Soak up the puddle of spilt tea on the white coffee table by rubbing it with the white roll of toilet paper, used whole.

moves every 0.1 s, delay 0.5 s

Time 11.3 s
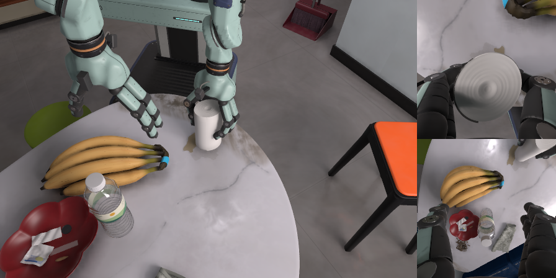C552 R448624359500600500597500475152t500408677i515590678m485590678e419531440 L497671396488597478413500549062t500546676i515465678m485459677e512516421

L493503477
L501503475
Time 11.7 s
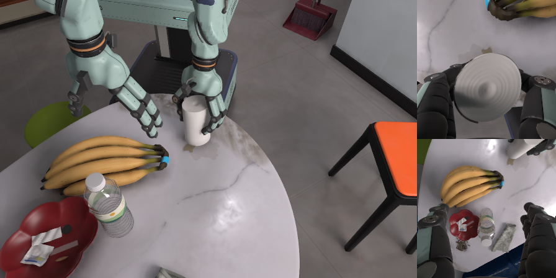C552 R448623360500600500597500475152t500408677i515590678m485590678e419531440 L489671398488597479413500549062t500546676i515465678m485459677e503516422

L518503481
L522503486
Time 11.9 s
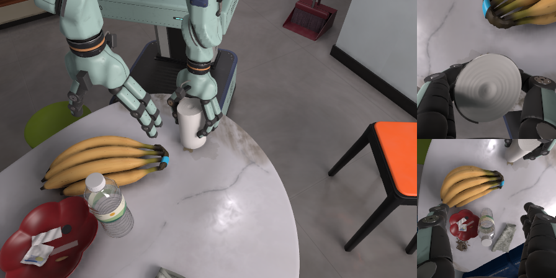C552 R448623360500600500597500475152t500408677i515590678m485590678e419531440 L486671393488597479413500549062t500546676i515465678m485459677e501516421

L525503494
R500500500 L524503504
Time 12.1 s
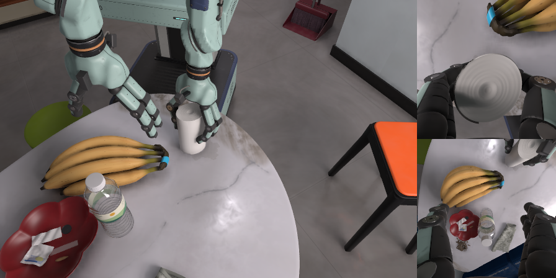C552 R448623360500600500597500475152t500408677i515590678m485590678e419531440 L487671388488597479413500549062t500546676i515465678m485459677e504517420

L518503514
L512503521
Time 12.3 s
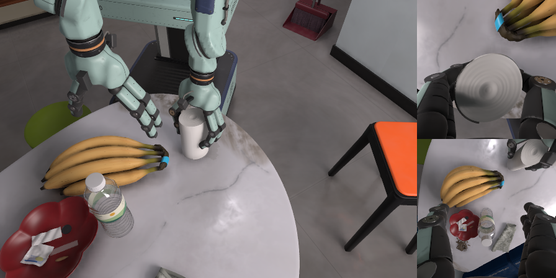C552 R448623359500600500597500475152t500408677i515590678m485590678e419531440 L489671385488597479413499549062t500547676i515465677m485459677e506518420

L503503525
L496503526
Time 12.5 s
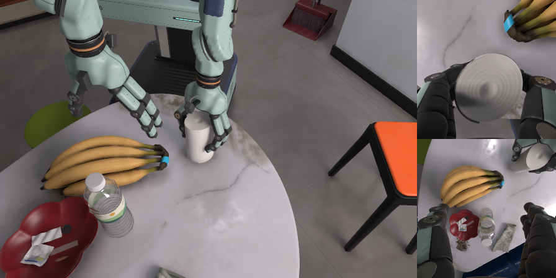C552 R448623359500600500597500475152t500408677i515590678m485590678e419531440 L495671383488597479413500549062t500547676i515465678m485459677e513518419

L489503525
R500500500 L484503521
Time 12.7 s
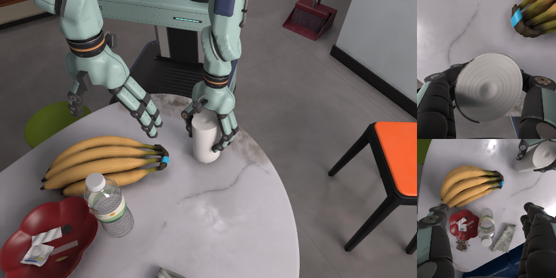C552 R448623359500600500597500475152t500408677i515590678m485590678e419531440 L498671384488597479413500549062t500547676i515465678m485459677e515518419

L479503514
L477503506e471502500
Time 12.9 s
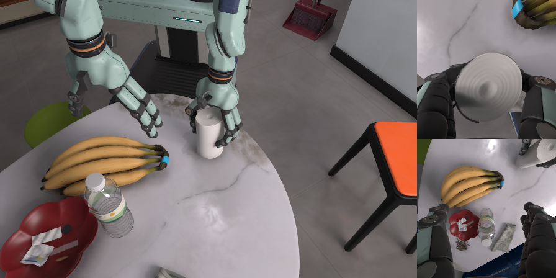C552 R448623359500600500597500475152t500408677i515590678m485590678e419531440 L500671389488597478413500549062t500546676i515465678m485459677e516517420

L480503495e478503499
L487503485
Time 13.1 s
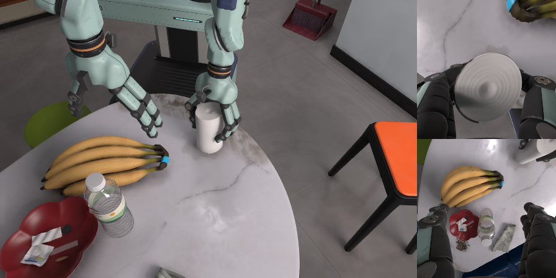C552 R448623360500600500597500475152t500408677i515590678m485590678e419531440 L498671394488597478413500549062t500546676i515465678m485459677e513516421

L498503479
L506503478
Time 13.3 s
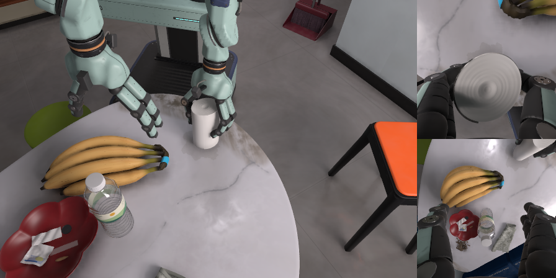C552 R448623360500600500597500475152t500408677i515590678m485590678e419531440 L495671397488597478413500549062t500546676i515465678m485459677e511516421

L512502484
L515501492
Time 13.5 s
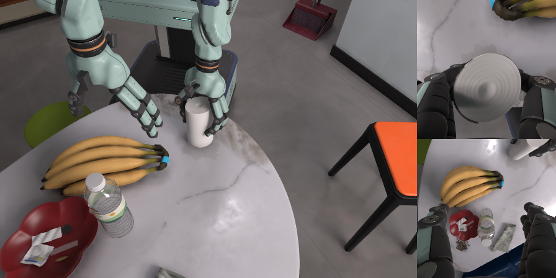C552 R448623360500600500597500475152t500408677i515590678m485590678e419531440 L491671397488597479413500549062t500546676i515465678m485458677e506516422

L511495497
L505487498
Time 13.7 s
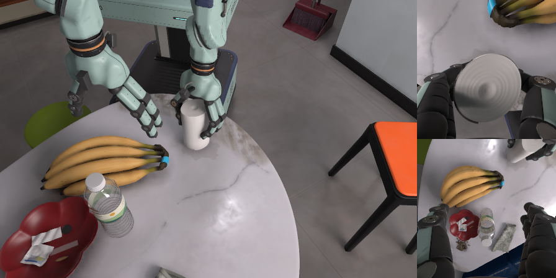C552 R448623360500600500597500475152t500408677i515590678m485590678e419531440 L489671394488597479413500549062t500546676i515465678m485459677e504516421

L502478492
L503474485
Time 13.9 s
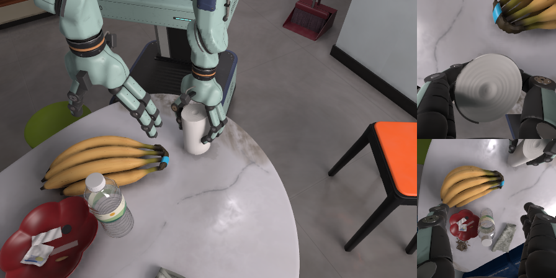C552 R448623359500600500597500475152t500408677i515590678m485590678e419531440 L491671389488597479413500549062t500546676i515465678m485459677e507517420

L506480474
L509489467
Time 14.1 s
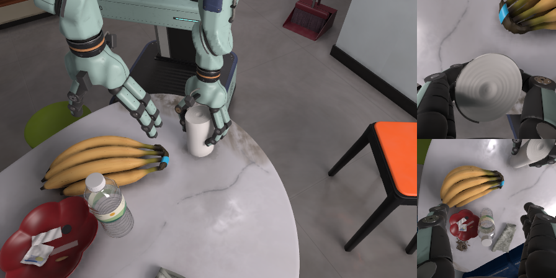C552 R448623359500600500597500475152t500408677i515590678m485590678e419531440 L493671388488597479413500549062t500546676i515465678m485459677e509517420

L510496464
L509499466
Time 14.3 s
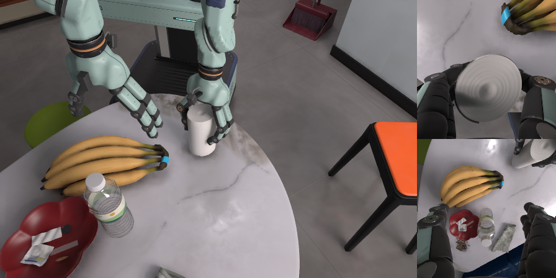C552 R448623359500600500597500475152t500408677i515590678m485590678e419531440 L494668388488597479413500549062t500546676i515465678m485459677e511515422

L506500475
L504500484
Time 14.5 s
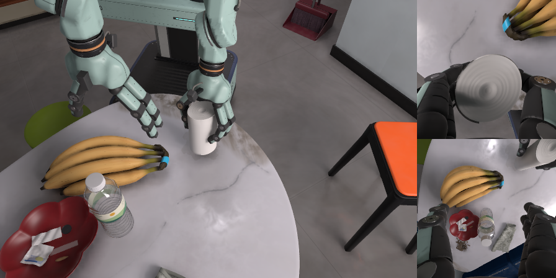C552 R448623360500600500597500475152t500408677i515590678m485590678e419531440 L495662382488597479413500549062t500546676i515465678m485459677e515511426

L502499493
hold
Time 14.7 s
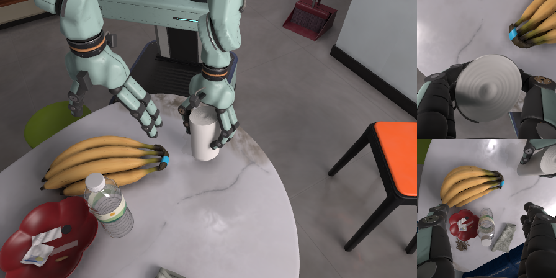C552 R448623359500600500597500475152t500408677i515590678m485590678e419531440 L497661374488597479413500549062t500546676i515465678m485459677e518513424

L500499500
hold
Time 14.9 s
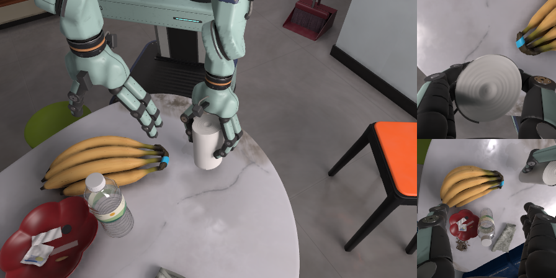C552 R448623359500600500597500475152t500408677i515590678m485590678e419531440 L499661369488597479413500549062t500546676i515465678m485459677e519514423

L500500499t500487498i500509499m500510499
L501500496t500490498i500507499m500508499
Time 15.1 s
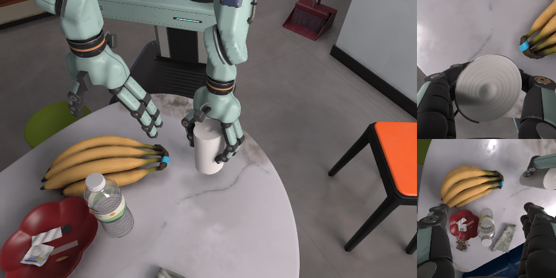C552 R448623359500600500597500475152t500408677i515590678m485590678e419531440 L499661367488597479413500549062t500546676i515465678m485459677e521515422

L503500490t500492499i500505499m500506499
L505499480t500493499i500505499m500505499
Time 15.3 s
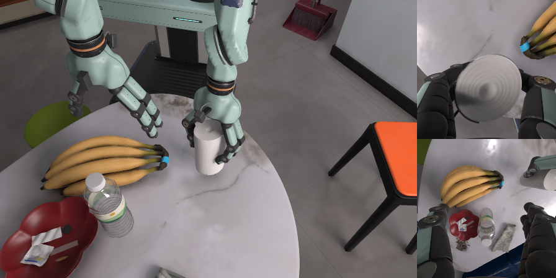C552 R448623359500600500597500475152t500408677i515590678m485590678e419531440 L499661367488597479413500549062t500546676i515465678m485459677e521516422

L507500472t500494499i500504499
L508500466t500495500
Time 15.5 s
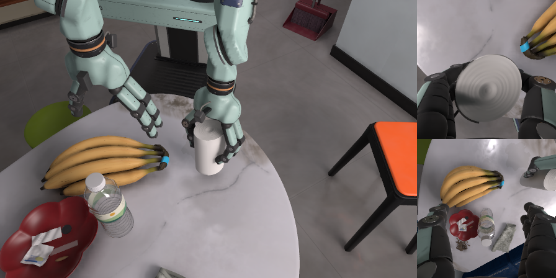C552 R448623359500600500597500475152t500408677i515590678m485590678e419531440 L499661366488597479413500549062t500546676i515465678m485459677e521516422

L510500463i500504500m500505500
L510499462t500495500
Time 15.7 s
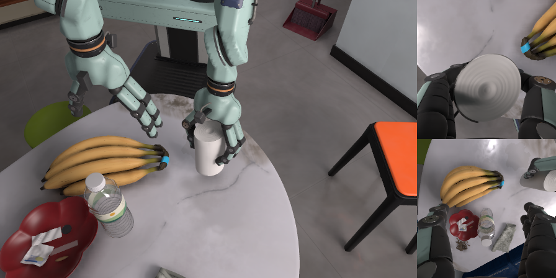C552 R448623359500600500597500475152t500408677i515590678m485590678e419531440 L500661365488597479413500549062t500546676i515465678m485459678e521516422

L510500462i500503500m500504500
L510499462t500495499
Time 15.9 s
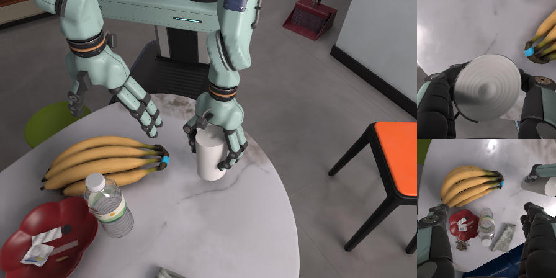C552 R448623359500600500597500475152t500408677i515590678m485590678e419531440 L501661360488597479413500549063t500547676i515464678m485458678e522517421

L510499461e507523487
L509499461e506524487
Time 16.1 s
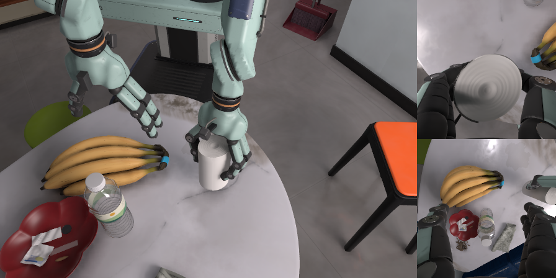C552 R448623359500600500597500475152t500408677i515590678m485590678e419531440 L503661353488597479413500549064t500548676i515464678m485458678e524521419

L510500462
L510500462
